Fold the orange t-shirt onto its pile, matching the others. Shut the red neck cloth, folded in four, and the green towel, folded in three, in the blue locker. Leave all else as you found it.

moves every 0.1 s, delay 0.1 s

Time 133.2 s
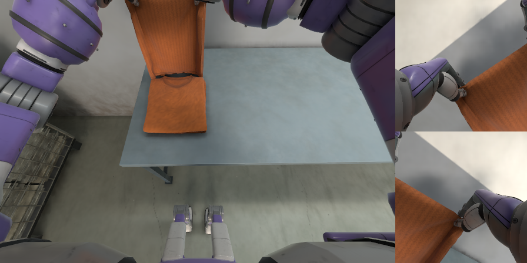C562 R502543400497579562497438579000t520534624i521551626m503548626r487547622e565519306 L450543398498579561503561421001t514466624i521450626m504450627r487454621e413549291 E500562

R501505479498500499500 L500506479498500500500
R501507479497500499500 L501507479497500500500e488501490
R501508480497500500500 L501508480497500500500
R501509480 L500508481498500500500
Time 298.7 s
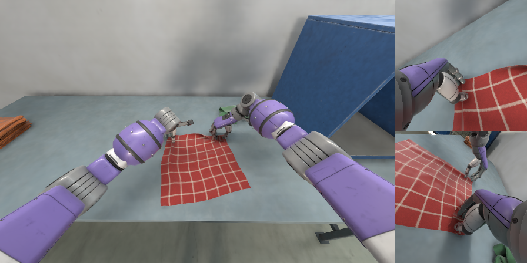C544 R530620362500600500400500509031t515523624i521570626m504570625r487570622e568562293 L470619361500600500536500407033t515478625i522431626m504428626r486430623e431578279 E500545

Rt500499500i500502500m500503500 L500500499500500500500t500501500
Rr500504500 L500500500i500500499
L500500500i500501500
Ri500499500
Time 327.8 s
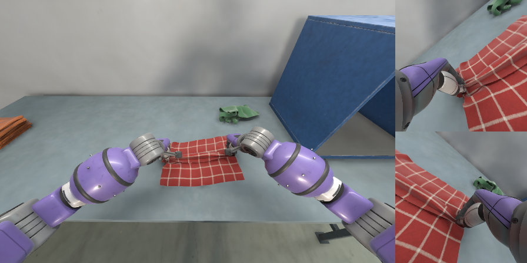C544 R537619337500600501488499599000t513544624i522549625m503549626r487547622e596580262 L469619330499600500508500400000t517457624i521446627m504454625r487453622e411582261 E500545

R500501500 L500502500
hold
hold
hold
R501500501
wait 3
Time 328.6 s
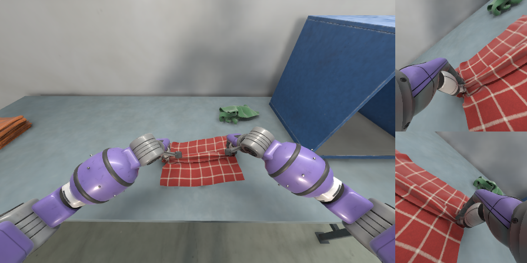C544 R538619337500600501488499599000t513544624i522549625m503549626r487547622e596580262 L469619331499600500508500400000t517457624i521446627m504454625r487453622e411582261 E500545

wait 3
R498498502499499500500t508540475i497476487
R497496503499498500500t506529483i498485492m502492494r499506501
R497496503t503502497i500506500m501510499r499515501
Rt502479500i501524501m500523499r500525501
Rt503473501i500522500m501521499r500519500
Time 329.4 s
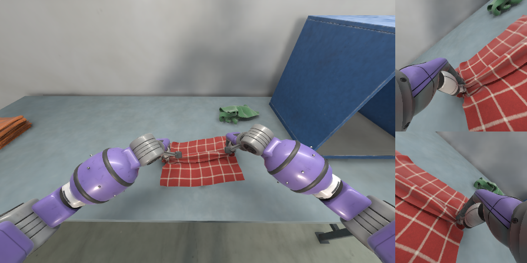C544 R537618338500600500486500599000t512544623i521551625m503552626r487553623e595580263 L469619331499600500509500400000t517457624i521446627m504454625r487453622e411582261 E500545

Rt502472501i499522499m501518499r501510499
Rt500488500i499509499m501508500r501507499
Rt500497500i500503500m500503500
Rt500501501m500500501
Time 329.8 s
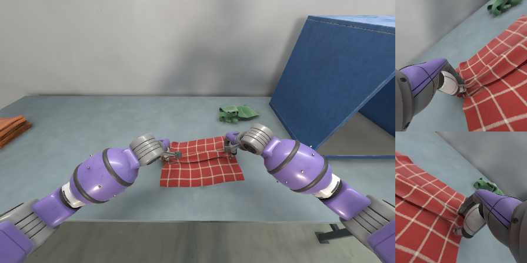C544 R537618338500600500486500599044t515517624i521576625m504575625r487572622e595580263 L469619331499600500509500400000t517457624i521446627m504454625r487453622e411582261 E500545

hold
Rt500501500
Rt500501500
R500501500
R498505502
R496508504
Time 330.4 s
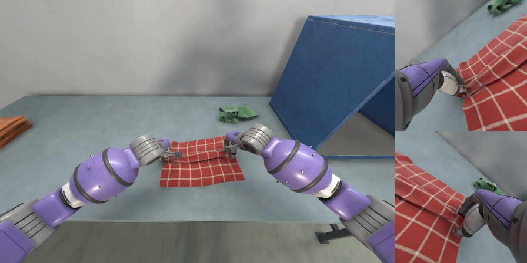C544 R537618338500600500486500599042t515518624i521575625m504575626r488576622e595580263 L469619331499600500509500400000t517457624i521446627m504454625r487453622e411582261 E500545

R497506503
hold
hold
hold
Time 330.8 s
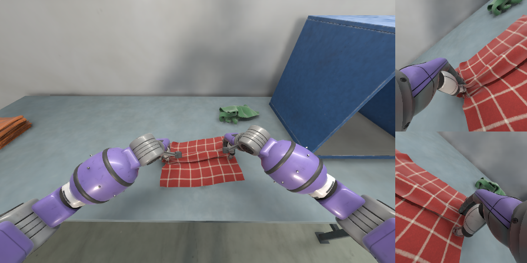C544 R536620339500600500486500599042t515518624i521575625m504575626r488576622e594581263 L469619331499600500509500400000t517457624i521446627m504454625r487453622e411582261 E500545

hold
Rt500503500i500498500m500497500r500496500
Rt500505500i500496500m500495500r500494500
Ri500496500m500494500
Rt500504500i500496500m500494500r500494500
Rt500504500i500496500m500494500r500494500
